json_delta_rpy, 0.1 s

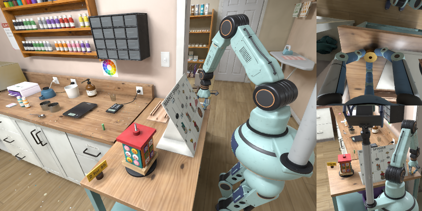R 301 -326 16, 0 0 -100, 40 92 0, 26, tips 0 -19 147, 19 12 147, -19 11 146. Base. Camera 239 721 603, 33 -81 -49, -93 -35 -5

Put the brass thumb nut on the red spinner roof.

{"arm": {"grip": 0.08}}
